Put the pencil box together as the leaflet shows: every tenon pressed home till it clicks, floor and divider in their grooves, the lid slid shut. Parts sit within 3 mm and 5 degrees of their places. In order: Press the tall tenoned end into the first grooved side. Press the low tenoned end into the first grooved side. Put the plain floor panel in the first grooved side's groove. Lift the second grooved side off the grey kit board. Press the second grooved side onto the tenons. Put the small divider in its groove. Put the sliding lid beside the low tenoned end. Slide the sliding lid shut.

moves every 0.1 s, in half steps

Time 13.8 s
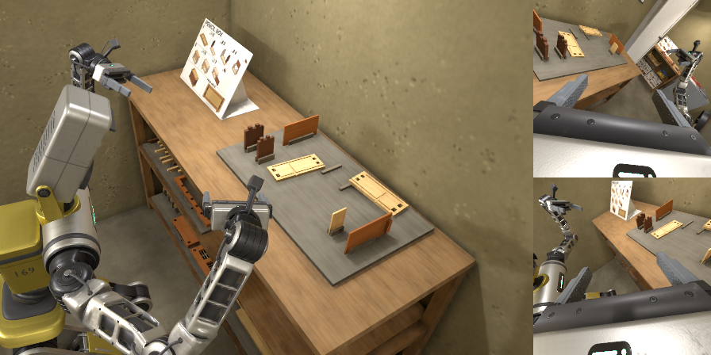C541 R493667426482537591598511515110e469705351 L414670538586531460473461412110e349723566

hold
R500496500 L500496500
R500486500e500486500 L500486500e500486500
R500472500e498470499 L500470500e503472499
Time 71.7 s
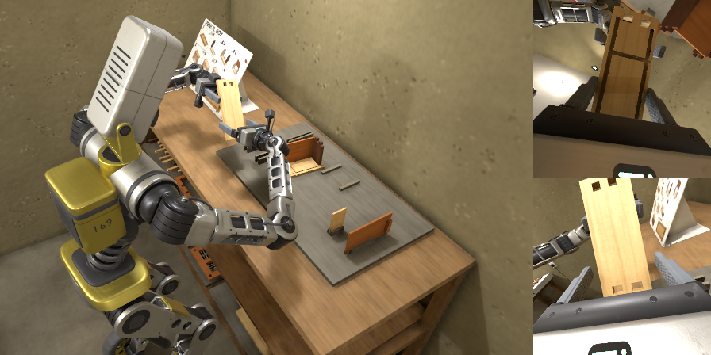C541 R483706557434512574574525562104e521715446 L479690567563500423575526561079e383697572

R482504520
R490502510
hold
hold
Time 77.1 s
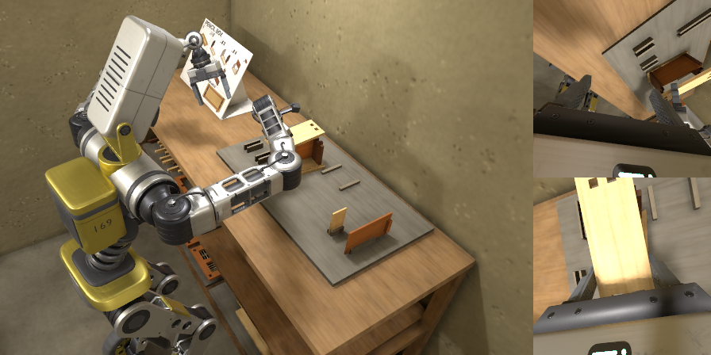C541 R529721550538586534556508417079e522675461 L465704585534591475591462484099e383679574

R516518493485522498500 L497504510534512496500
R508512493489514499500 L497504510532514495500
R502506497 L498506508532514495500
R500502500500502500500 L497506510534512496500
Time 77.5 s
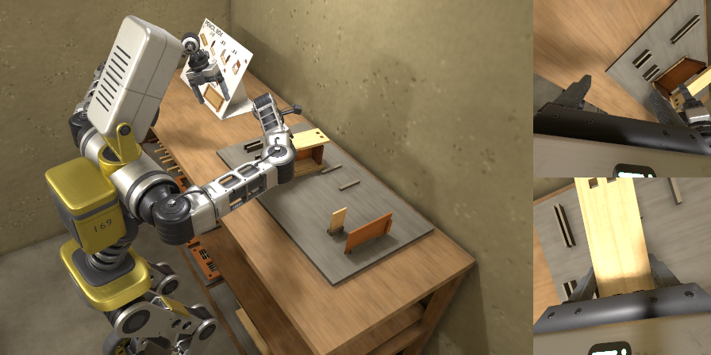C541 R531724549541588521546500411079e518675466 L464705587535594495587465466099e379678574

L498504508531512497500
L498502508529512498500
L499502506523508496500
L500502504515506497500
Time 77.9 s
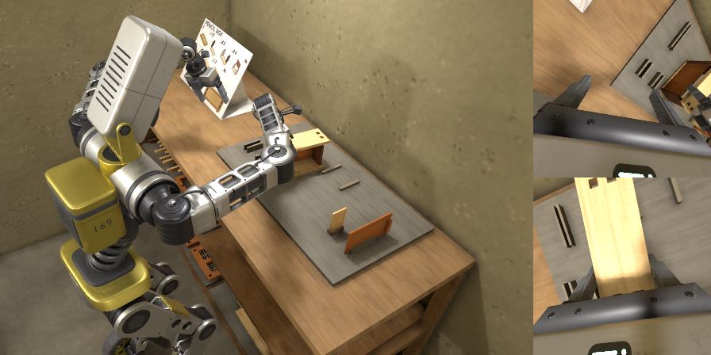C541 R531724549541588522545501411079e518675466 L464705589538592512583472452099e375679574

hold
hold
hold
R500506500
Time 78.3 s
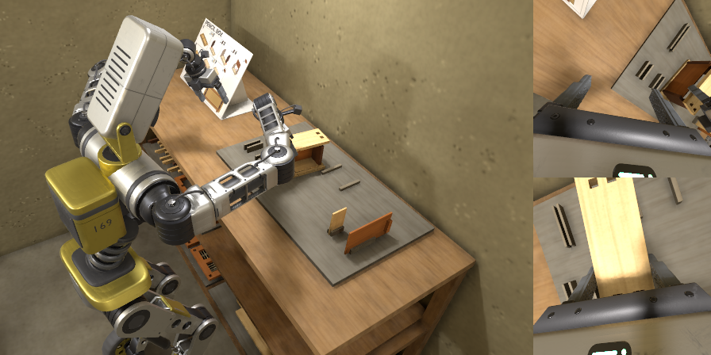C541 R531724549541588522545501411079e518675466 L463706589538591514583474450099e375679574

R500512500
R500516500
R500512500
R500506500
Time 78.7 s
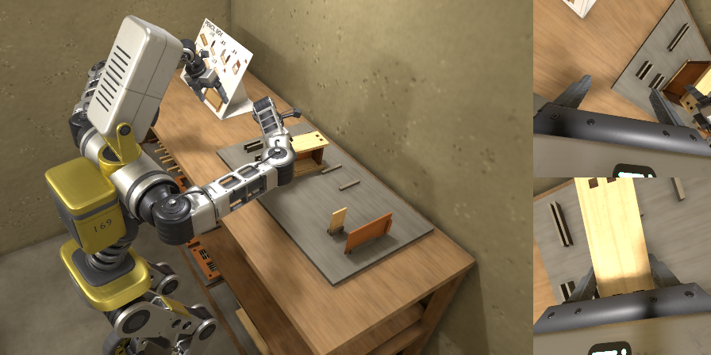C541 R531727549541588522545501411079e518677466 L463706589538591514583473450099e375679574

hold
hold
R500506500
R500514500
R500518500
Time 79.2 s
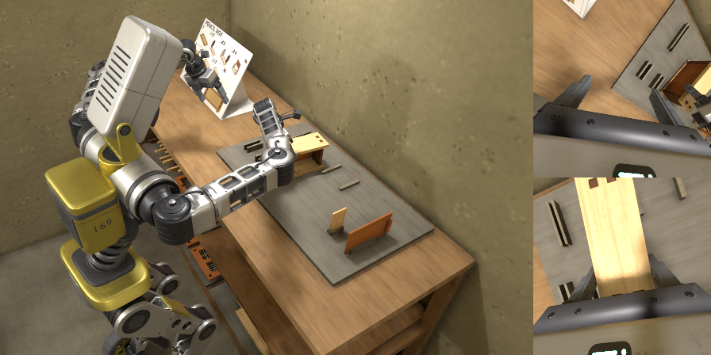C541 R531729549542588522545501411079e518677466 L463706589538591514583473450099e375679574

R500518500
R500524500
R498530499
R497532498
